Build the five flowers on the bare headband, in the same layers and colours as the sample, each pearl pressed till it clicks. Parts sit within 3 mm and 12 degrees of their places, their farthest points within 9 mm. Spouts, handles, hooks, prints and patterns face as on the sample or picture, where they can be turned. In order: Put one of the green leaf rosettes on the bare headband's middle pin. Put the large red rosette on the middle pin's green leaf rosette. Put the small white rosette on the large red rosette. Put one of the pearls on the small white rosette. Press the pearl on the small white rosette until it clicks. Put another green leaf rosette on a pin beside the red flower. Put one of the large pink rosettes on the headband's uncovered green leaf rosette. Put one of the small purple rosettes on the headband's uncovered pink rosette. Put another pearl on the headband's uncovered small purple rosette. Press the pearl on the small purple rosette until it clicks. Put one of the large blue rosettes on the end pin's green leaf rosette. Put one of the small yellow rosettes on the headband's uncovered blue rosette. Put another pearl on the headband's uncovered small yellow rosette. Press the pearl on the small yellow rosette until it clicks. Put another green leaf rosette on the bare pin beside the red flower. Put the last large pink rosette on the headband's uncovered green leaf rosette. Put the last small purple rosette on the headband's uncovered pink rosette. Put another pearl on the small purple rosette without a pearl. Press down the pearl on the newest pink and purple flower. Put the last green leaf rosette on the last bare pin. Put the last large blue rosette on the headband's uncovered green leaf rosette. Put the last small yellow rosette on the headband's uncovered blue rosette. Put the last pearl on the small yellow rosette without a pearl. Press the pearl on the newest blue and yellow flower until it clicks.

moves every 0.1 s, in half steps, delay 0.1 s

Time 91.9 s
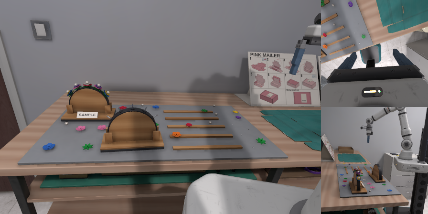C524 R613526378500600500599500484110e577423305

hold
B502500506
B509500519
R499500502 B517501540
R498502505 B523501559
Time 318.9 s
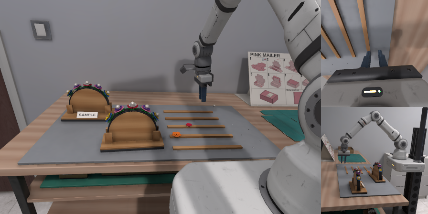C524 R555577447514599501489500599021e553456375

R573522552499500513500
R565522545499500513500
R547520532499502513500
R529516519500502511500
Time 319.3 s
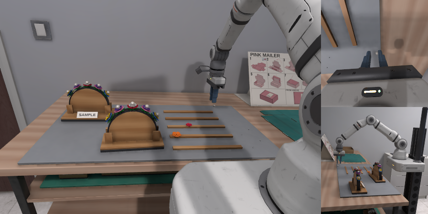C524 R570582458504600499490501599021e565465383

R511508509
hold
hold
R501500498
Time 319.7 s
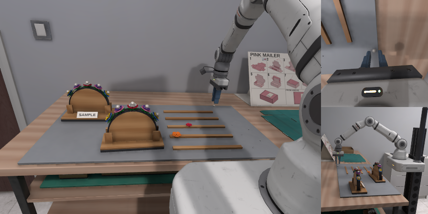C524 R573583459500600499490501600021e568469385

hold
hold
R498504499
R500512500
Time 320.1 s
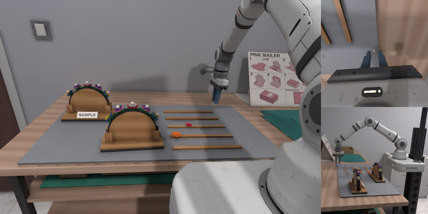C524 R573584459500600500491500600021e568469385

R500518500
R500520500
R500516500
R501510498
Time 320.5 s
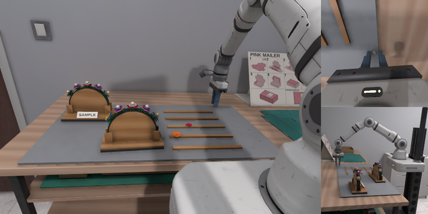C524 R573588459500600499490501600021e568471386

R501504498
hold
R500500500
hold
R500500500500500500488
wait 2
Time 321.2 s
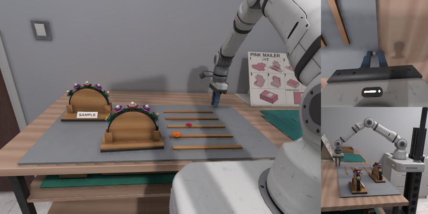C524 R573589459500600500490501600021e568472387

hold
hold
hold
R498486499
R494472495501500498500
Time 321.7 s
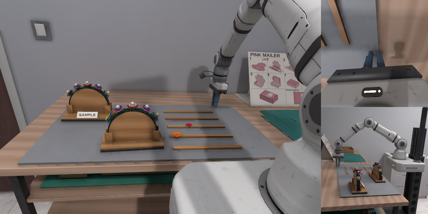C524 R573589459500600499490501600011e568472387

R473466481501498494500
R449466466500498489500
R429468453501500487500
R420468444501500487500
